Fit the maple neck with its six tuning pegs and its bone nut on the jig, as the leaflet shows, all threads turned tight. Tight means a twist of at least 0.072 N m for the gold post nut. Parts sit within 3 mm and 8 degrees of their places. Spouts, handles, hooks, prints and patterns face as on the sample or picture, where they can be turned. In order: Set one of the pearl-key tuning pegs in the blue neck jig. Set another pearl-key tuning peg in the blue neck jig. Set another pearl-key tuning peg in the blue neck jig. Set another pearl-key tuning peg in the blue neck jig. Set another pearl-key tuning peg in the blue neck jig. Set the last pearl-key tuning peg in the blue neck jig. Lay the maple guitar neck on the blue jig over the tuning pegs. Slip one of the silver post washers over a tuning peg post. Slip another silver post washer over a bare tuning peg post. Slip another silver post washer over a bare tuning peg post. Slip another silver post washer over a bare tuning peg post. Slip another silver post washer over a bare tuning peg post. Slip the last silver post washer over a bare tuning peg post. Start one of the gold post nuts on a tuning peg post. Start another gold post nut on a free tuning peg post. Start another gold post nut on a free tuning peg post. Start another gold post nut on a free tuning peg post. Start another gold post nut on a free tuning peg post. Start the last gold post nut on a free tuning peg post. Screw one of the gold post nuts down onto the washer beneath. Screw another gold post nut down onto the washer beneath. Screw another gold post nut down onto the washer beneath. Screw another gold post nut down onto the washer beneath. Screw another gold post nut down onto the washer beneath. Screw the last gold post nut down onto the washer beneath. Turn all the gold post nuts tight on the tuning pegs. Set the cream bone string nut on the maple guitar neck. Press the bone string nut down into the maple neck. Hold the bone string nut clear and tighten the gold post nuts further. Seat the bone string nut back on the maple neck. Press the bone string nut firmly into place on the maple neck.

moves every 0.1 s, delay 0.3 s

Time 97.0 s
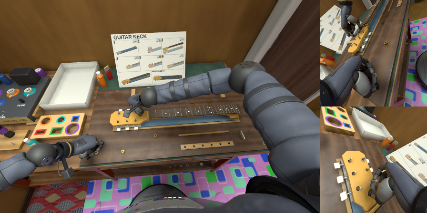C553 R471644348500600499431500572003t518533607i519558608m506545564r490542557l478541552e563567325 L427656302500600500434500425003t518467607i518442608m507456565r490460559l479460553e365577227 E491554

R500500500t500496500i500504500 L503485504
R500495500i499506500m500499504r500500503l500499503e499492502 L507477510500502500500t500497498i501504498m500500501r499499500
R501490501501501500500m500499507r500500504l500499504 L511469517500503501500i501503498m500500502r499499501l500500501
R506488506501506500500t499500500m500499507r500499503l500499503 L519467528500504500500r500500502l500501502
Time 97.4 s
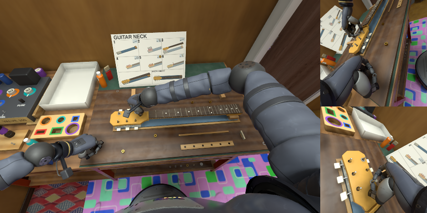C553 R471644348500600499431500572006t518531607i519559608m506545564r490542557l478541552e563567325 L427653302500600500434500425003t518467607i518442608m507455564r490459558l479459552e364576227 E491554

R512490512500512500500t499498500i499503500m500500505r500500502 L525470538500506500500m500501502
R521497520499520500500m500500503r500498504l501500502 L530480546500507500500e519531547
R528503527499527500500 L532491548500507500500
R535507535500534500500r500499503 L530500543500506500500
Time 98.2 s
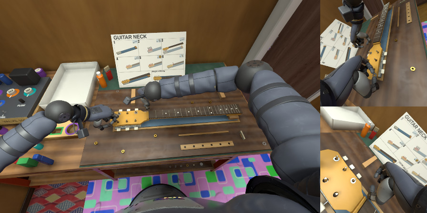C553 R487641364499600500481500598013t517527607i517567608m506543574r490540565l479540558e568567324 L447637332500600499423499436003t518467607i519442608m507457567r490459560l478460554e378593256 E491554

R542508541500543499500e483509500
R540508540500540499500e479508500 Lt500497499
R537508537500537500500e475506500 Lm500500501
R530508530500530500500 Lr500500501
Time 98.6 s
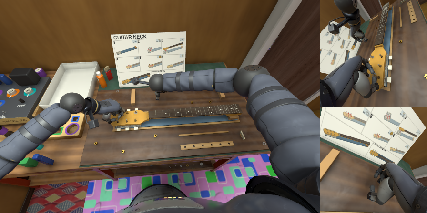C553 R504644380500600500535500594013t517527607i517567608m506543574r490540566l479539560e564571324 L450638335500600500422500437003t518467607i518442608m507456567r490459560l479460554e381595260 E491554

R523508523501523499500 Ll500500501
R515509515501515499500
R508509508501508500500
R503506503500504500500
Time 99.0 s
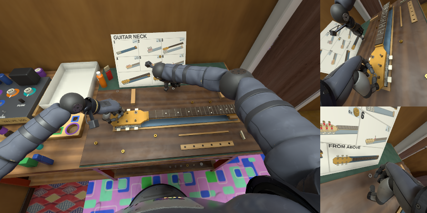C553 R519647394499600499576501565013t517527607i517567608m506543574r490540566l479539560e554574324 L450638335500600500422500437003t518467607i518442608m507456567r490459560l479460554e381595259 E491554

R501502501
hold
hold
hold
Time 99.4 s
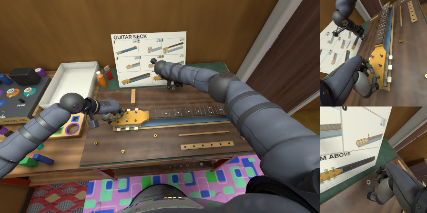C553 R522650398499600500583501555013t517527607i517567608m506543574r490540566l479539560e549575323 L449638335500600500422500437003t518467607i518442608m507456567r490459560l479460555e381595259 E491554

hold
R501504501 L500505499
R501508501 L500509499
R501513502 L500511500
R501516502 L500511500
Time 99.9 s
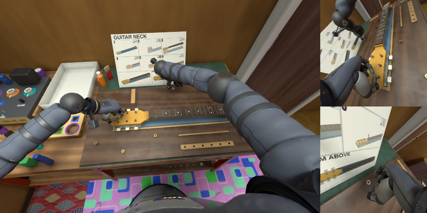C553 R523650398500600500583500555013t517527607i517567608m506543574r490540566l479539560e549576323 L449639335500600500422500437003t518467607i518442608m507456567r490459560l479460555e381595259 E491554

R500514501 L500511500
R500509501t500504500i501495500 L500510500
R500505500t500505500i501494500 L500507499
Ri501494500
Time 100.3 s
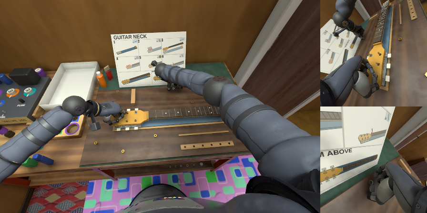C553 R523655398500600500583501555013t517527607i517567608m506543574r490540566l479539560e545578321 L449643335500600500422500437003t518467607i518442608m507456567r490459560l479460555e381596259 E491554

R500502500i500495500
Rt500501500i500495500
Rt500502500i500495500
R499502499t500503500i501495500
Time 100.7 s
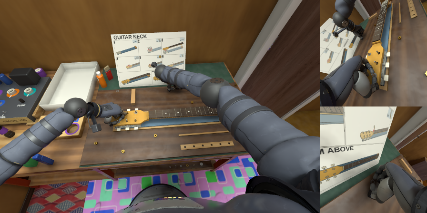C553 R523656399500600500583500555004t517532607i518560608m506543574r490540566l479539560e544579321 L449645335500600500422500437003t518467607i518442608m507456567r490459560l479460555e381597258 E491554

Ri500497500
Rt501501498i501497498m500500499r500500499l500500499
Rt501503497i501495497m500500497r500500497l500500497
Rl501500497
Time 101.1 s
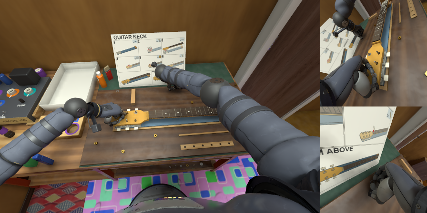C553 R523656399500600500583500555002t517533608i518558609m506543574r490540566l479539560e544579321 L449645335500600500422500437003t518467607i518442608m507456567r490459560l479460555e381597258 E491554

Rt500504498m500500497r500500497
Rm500500497r500500497l501501497
Rm500500497
Ri501495498m500500497r500500497l500500498
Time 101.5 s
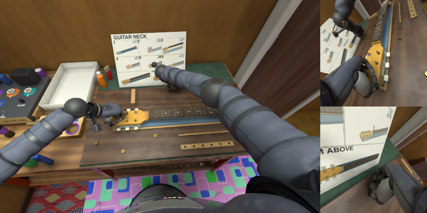C553 R523656399500600500583500555002t518533607i519558608m506543571r490540563l479539557e544579321 L449644335500600500422500437003t518467607i518442608m507456567r490459560l479460555e381597258 E491554

Rm500500497r500501497l500501498
hold
Rm500501498 Lt500498498i501502499
R500499500 Lt500499500i500501500
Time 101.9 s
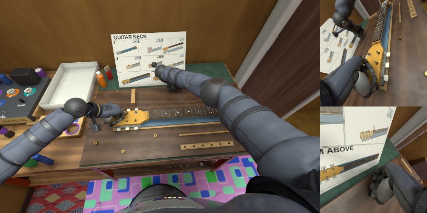C553 R523656399500600500583500555002t518533607i519558608m507543567r490540559l479540553e544579321 L449644335500600500422500437003t518467607i518442608m507456567r490459560l479460555e381597258 E491554

R499495500m500501498r500501499l500501499 Lt500501500i500499500
R499490499500499500500 L500501500t500503500i499498500
R496487495500498500500 L500500500t500504500i499496500
R490481487500497500500 L500495500t500505500i499495500
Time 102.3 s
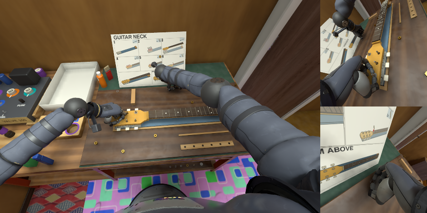C553 R523655399500600500583500555003t518533607i519558609m507544565r490541558l479541553e545579322 L449644335500600500422500437004t518467607i518442608m507456567r490459560l479460555e382597258 E491554

R483476478500495500500 L500489500t500502500i500495500m500500501r500500501l500500501
R476473468500493500500e522484506 L496482499i500497500m500501504r500501503l500501502
R470473461500491500500e517484505 L491476497500499500500t499501500i499496500m500501505r500502503l501501503
R466477456500490500500e510489503 L481473494500497500500m500500505r500501503
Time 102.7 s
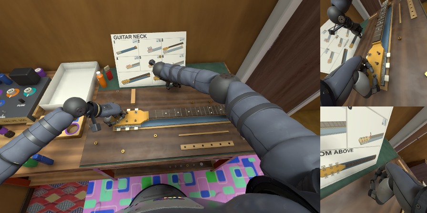C553 R518647393500600500580500559003t518533607i519558609m507545564r490542558l478542552e553575323 L449642335500600500422500437011t518472607i518437608m507456568r490459561l478460555e381596258 E491554

R464484454499489500500e501494502 L472475490500495500500i500498500l500500502
R463491453499489500500e494498501 L461482487500493500500r500500502l500500502
R462496452499489500500e488501500 L454491484500492500500
R462500452499489500500 L457497485500493500500
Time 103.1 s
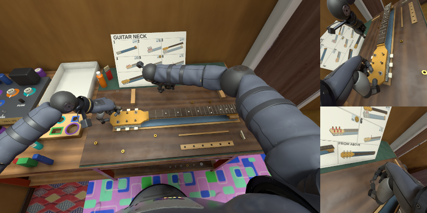C553 R504637376500600501571500570003t518533607i519558609m507545564r490542558l478542552e558570325 L442631333500600500425500434014t517473607i517433608m507456573r490460564l479461558e375589255 E491554

R462501452500489500500 L464500487500494500500
R464502453500489500500 L476501492499496500500
R465502455499490500500e474505496 L486501495499497500500
R469504460499491500500e475504496 L493501498
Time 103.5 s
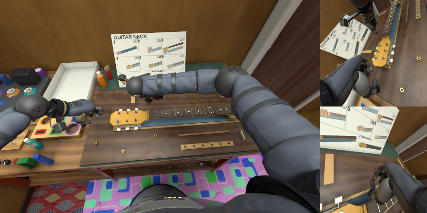C553 R488636356500600501559500581003t518533607i519558609m507545564r490542558l478542552e552571325 L424628327500600501432500427014t517473607i518433608m507456574r490460566l479461559e367579242 E491554

R475505467500492500500e477505495
R483507477500494500500e485505496
R490506487
R496505495499499500500
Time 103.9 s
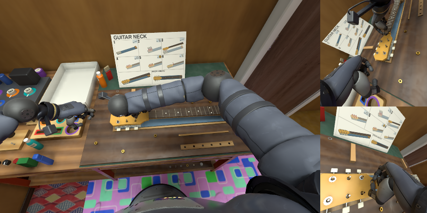C553 R474637338500600501547500588003t518533607i519558609m507545564r490542558l478542552e541574323 L420628326500600500434500425014t517473607i518433608m507456574r490460566l479461559e365577239 E491554

hold
hold
hold
hold
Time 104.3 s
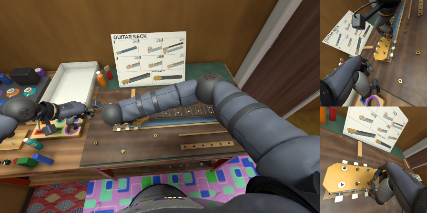C553 R471638335500600500544500590003t518533607i519558609m507545564r490542558l478542552e539575322 L420628326500600500434500425014t517473607i518433608m507456574r490460566l479461559e365577239 E491554

R501505500
R502509501
R502510501
R501510501
R500511500
R500511499
